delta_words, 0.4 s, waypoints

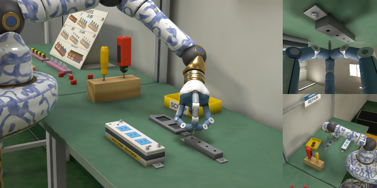R 154 413 1069, -5 64 -77, 84 -39 -38, 2, tips 0 -9 132, 8 5 132, -8 5 132. Base. Camera 467, 1 28 96, 100 -3 0

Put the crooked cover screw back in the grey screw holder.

R down 6 close 2t500503498i494498496m507496495
